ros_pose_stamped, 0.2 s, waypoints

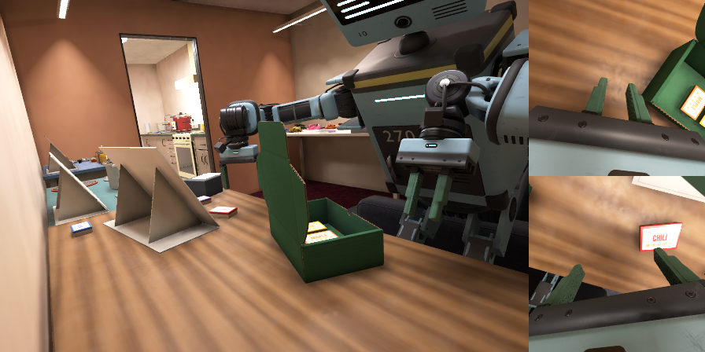R 462 -365 105, -1 0 -100, 57 -82 -1, 108. L 451 190 133, 50 3 -87, 4 -100 -1, 30. Base. Camera 930 436 321, -55 -81 -21, -81 58 -11
right_pose: {position: {x: 0.4616, y: -0.3647, z: 0.1053}, orientation: {x: -0.955, y: -0.298, z: 0.005, w: 0.001}}
right_gripper: {position: 0.1076}
left_pose: {position: {x: 0.4514, y: 0.1895, z: 0.1328}, orientation: {x: -0.966, y: -0.017, z: -0.260, w: 0.009}}
left_gripper: {position: 0.0301}
base: {forward: 0.0000, left: 0.0000, turn_left: 0.000}

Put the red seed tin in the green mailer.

right_pose: {position: {x: 0.4905, y: -0.4089, z: 0.1013}, orientation: {x: -0.967, y: -0.256, z: 0.003, w: -0.002}}
left_pose: {position: {x: 0.4517, y: 0.1896, z: 0.1326}, orientation: {x: -0.966, y: -0.018, z: -0.259, w: 0.009}}
base: {forward: 0.0001, left: 0.0000, turn_left: 0.000}
